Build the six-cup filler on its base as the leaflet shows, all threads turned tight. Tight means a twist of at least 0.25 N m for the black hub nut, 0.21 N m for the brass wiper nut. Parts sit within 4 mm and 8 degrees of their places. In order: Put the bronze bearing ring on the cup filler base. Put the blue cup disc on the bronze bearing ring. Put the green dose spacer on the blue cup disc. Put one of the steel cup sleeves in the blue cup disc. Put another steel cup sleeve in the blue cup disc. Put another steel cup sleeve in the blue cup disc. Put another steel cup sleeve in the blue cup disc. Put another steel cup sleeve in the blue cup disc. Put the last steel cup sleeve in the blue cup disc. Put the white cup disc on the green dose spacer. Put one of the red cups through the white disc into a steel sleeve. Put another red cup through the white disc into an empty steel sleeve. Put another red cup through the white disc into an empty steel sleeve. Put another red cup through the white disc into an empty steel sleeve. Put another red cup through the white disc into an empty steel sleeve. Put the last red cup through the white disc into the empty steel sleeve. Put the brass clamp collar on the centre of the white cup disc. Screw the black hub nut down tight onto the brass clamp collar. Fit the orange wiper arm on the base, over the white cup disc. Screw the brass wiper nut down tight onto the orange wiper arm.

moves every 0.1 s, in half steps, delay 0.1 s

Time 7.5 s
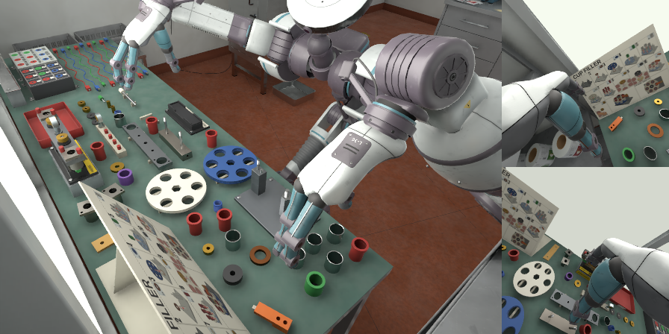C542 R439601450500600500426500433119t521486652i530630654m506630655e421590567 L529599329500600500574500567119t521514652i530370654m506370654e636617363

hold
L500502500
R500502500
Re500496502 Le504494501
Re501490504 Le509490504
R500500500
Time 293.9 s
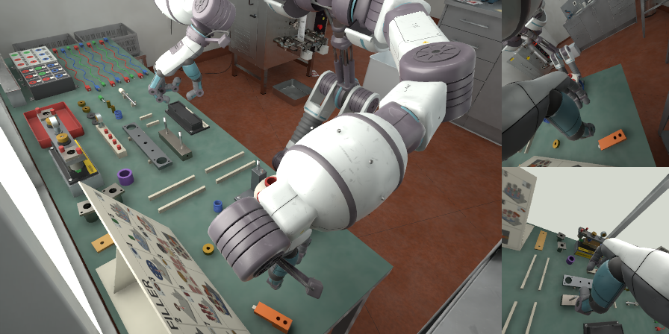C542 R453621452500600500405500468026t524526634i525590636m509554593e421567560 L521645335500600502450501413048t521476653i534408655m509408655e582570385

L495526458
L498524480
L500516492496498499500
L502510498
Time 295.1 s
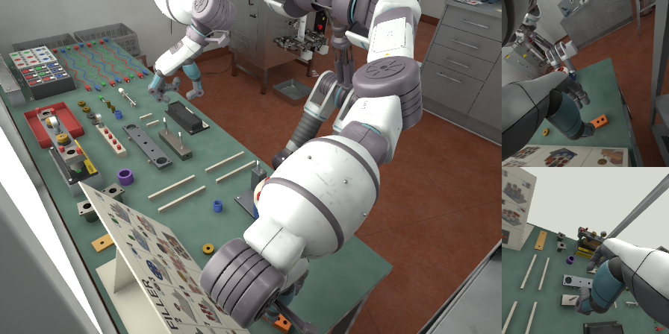C542 R453621452500600500405500468026t524526634i525590636m509554593e421567560 L520653326500600500450500414044t522474653i534410655m509410655e568579389

L498558500t500499500i500502500m500501500e477528509
L500556500t500497500m500502500
L500548500t501491498i500506499m500505499
L500536500t499500500i499500500m500501500
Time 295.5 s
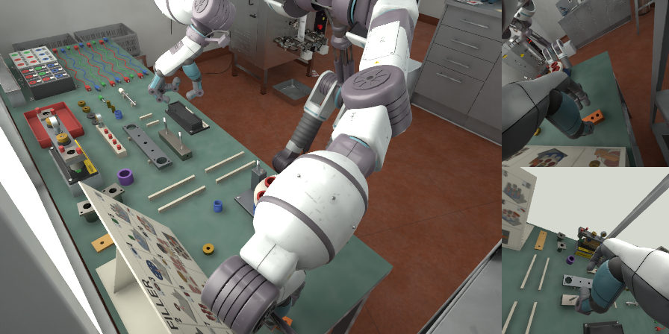C542 R453622452500600500405500468026t524526634i525590636m509554593e421567560 L520665326500600500449500414038t522471653i534413655m509412654e564585391

L500526500t500502500i500499500
L502518500
L500508500
hold
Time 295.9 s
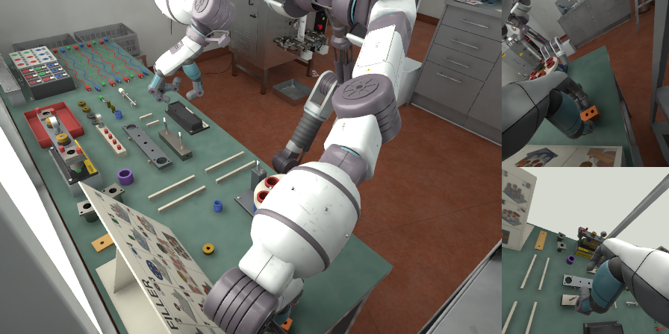C542 R453621452500600500405500468026t524526634i525590636m509554593e421567560 L520671326500600500449500414036t522470653i534414654m509413654e562589392

hold
hold
Lt500498500i500503500m500503500
Lt500496500i500505500m500504500
Lm500505500
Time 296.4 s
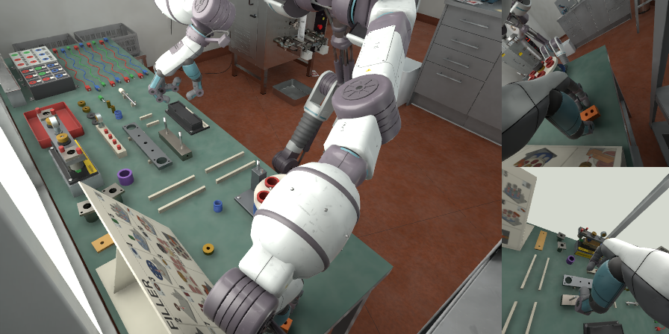C542 R453621452500600500405500468026t524526634i525590636m509554593e421567560 L520671326500600500449500414035t522470653i534415654m509415654e562590392

Lt500497500i500505500m500505500
Lt500497500i500505500m500505500
Li500505500m500505500
Lt499497500i500505500m500505500
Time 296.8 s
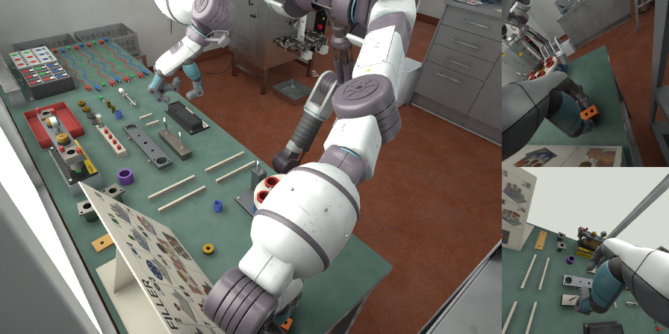C542 R453621452500600500405500468026t524526634i525590636m509554593e421567560 L520671326500600500449500414024t522466653i534421655m509421654e562590392

Lt499497500i500505500m500505500
Lt500501500i500499500m500505500
Lt501492499i499503499m500503499
Lt502483496i498507498m500506497
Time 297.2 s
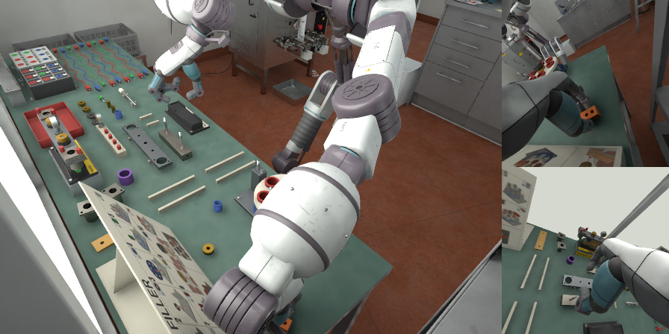C542 R453621452500600500405500468026t524526634i525590636m509554593e421567560 L520671326500600500449500414022t521467653i534424655m509425655e562589392

Lt502475492i498511496m499508495
L500484500t502477493m499509495
L500454500t502477493i499513496m499511495
L500424498
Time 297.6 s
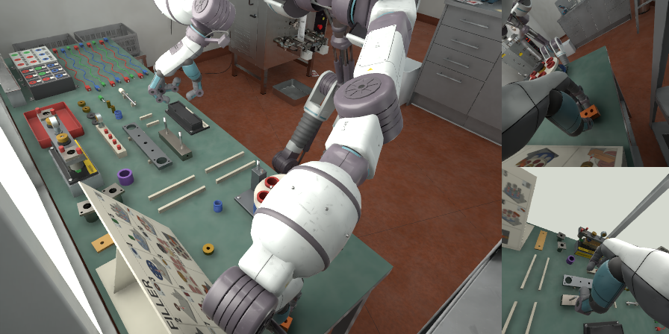C542 R453622452500600500405500468026t524526634i525590636m509554593e421567560 L520669326500600500449500414018t522463653i533424654m509425654e562589392

L500410500e524442487
L498420511500490500500e532444485
L499442523502476500500
L498466537502464500500
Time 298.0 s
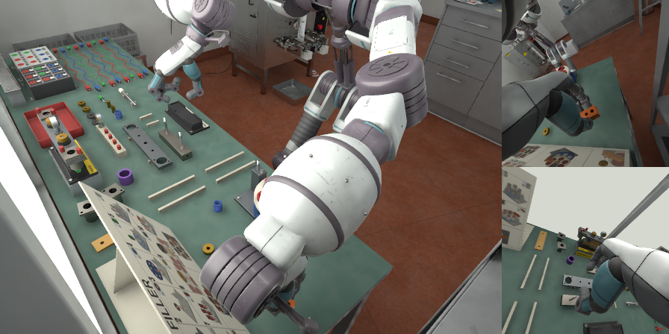C542 R453621452500600500405500468026t524526634i525590636m509554593e421567560 L519652327500600499453499412018t521463653i534425655m509425654e569577389

L497478546500456502500
L499484551500450502500
L498486556502450502500e587484488
L496486558502450502500e588484491
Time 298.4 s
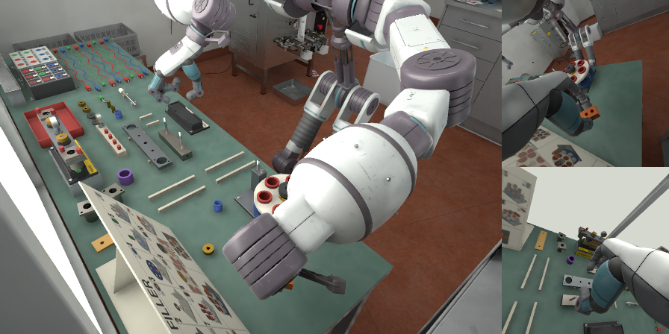C542 R453621452500600500405500468026t524526634i525590636m509554593e421567560 L519647337501600498484499401018t521463653i534425655m509425654e586572385

L494488559503450503500e591486495
L496488556503450503500
L498490556503450503500
L496490556503450503500
